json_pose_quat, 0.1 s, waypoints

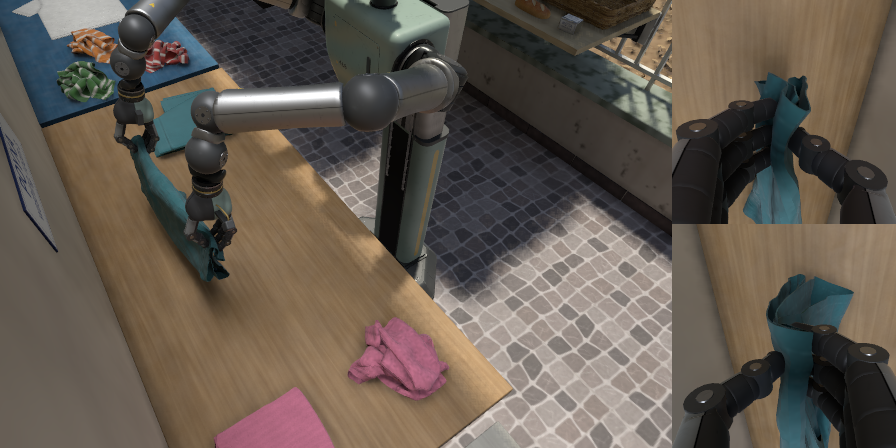R 701 -192 1082, 24 0 -97, -97 1 -24, 1, tips 0 -7 143, 23 12 147, 0 12 146, -23 12 147. L 674 202 1083, 20 1 -98, 98 -1 20, 7, tips 0 10 144, 23 -14 147, 0 -14 147, -23 -13 148. Base. Camera 794 883 1898, -35 -53 -77, -83 56 -1
{"right": {"position": [0.701, -0.192, 1.082], "rotation": [0.088, -0.698, 0.706, -0.084], "gripper": 0.001, "thumb": [0.000, -0.007, 0.143], "index": [0.023, 0.012, 0.147], "middle": [0.000, 0.012, 0.146], "ring": [-0.023, 0.012, 0.147]}, "left": {"position": [0.674, 0.202, 1.083], "rotation": [0.070, 0.708, 0.699, 0.075], "gripper": 0.007, "thumb": [0.000, 0.010, 0.144], "index": [0.023, -0.014, 0.147], "middle": [0.000, -0.014, 0.147], "ring": [-0.023, -0.013, 0.148]}, "base": [0.000, 0.000, 0.000]}

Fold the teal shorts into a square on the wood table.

{"right": {"position": [0.676, -0.192, 1.034], "rotation": [0.083, -0.698, 0.706, -0.082], "gripper": 0.000, "thumb": [0.000, 0.004, 0.137], "middle": [0.000, -0.003, 0.140], "ring": [-0.023, 0.011, 0.147]}, "left": {"position": [0.648, 0.202, 1.035], "rotation": [0.072, 0.708, 0.699, 0.075], "gripper": 0.000, "thumb": [0.000, -0.004, 0.138], "index": [0.023, -0.011, 0.147], "middle": [0.000, 0.003, 0.139], "ring": [-0.023, -0.011, 0.147]}, "base": [-0.001, 0.000, 0.000]}
